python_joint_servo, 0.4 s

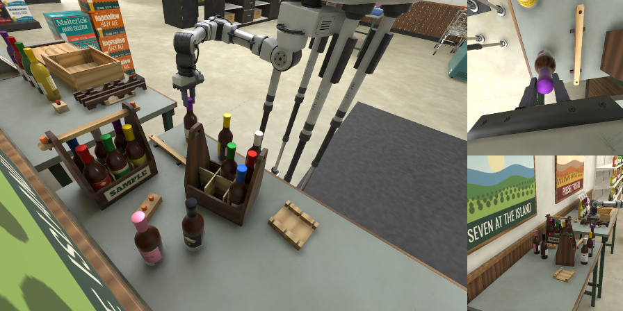R joints 69 95 -84 117 -83 94 -64, 663 -75 211, 0 0 -100, 92 39 0, 29. Torso joints 673. Base. Camera 954 661 667, -43 -58 -69, -84 53 9
arm.servo_j([1.204, 1.652, -1.458, 2.048, -1.444, 1.635, -1.115])
arm.gripper.move(0.029)
torso.move(0.673)
base.move(0.000, 0.000, 0.000)

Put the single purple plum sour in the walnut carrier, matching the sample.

arm.servo_j([1.203, 1.666, -1.437, 2.045, -1.423, 1.648, -1.114])
arm.gripper.move(0.000)
